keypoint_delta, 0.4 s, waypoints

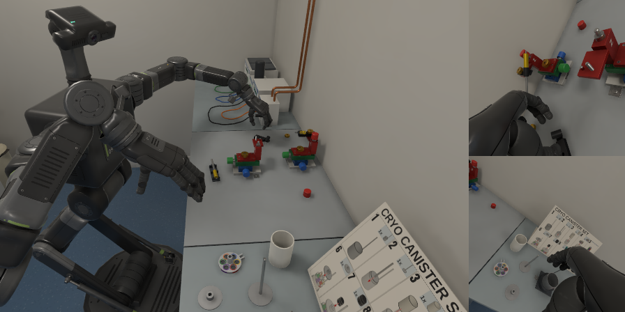R -124 388 438, 0 100 0, 100 0 3, 96, tips 15 -12 123, 21 106 124, 4 106 125, -13 107 122, -28 104 102. L 125 635 1171, 8 98 16, -89 0 45, 40, tips 15 -20 124, 23 -74 125, 6 -75 125, -10 -40 66, -21 -39 60. Base. Camera 746, 1 57 82, 100 -2 0

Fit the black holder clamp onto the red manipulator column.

R500500500 L515513525476500469479500531t500500500i500500500m500500500r500500500l500500499 B500500500
